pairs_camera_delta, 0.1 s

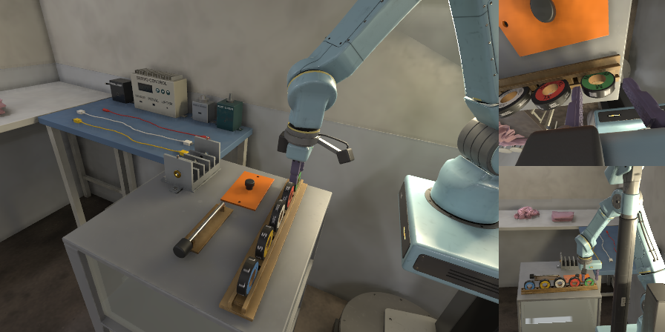R 97 25 586, -7 87 49, 37 -44 82, 55. Base. Camera 356, 8 -87 -49

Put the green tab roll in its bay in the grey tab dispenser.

grip=-15 | base forward=+0 left=+0 turn_left=+0.0
